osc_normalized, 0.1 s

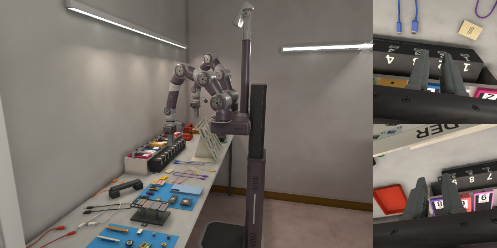R 347 -340 1073, -1 -1 -100, 1 100 -1, 25. L 404 110 962, -1 0 -100, 5 100 0, 21. Base. Camera -156 1556 1408, 29 -94 -20, -96 -30 -1

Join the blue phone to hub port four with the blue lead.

[0.033, 0.119, -0.072, -0.002, -0.001, -0.015, 0.48, -0.019, -0.072, -0.120, 0.000, 0.000, 0.000, 0.54, 0.000, 0.000, 0.000]
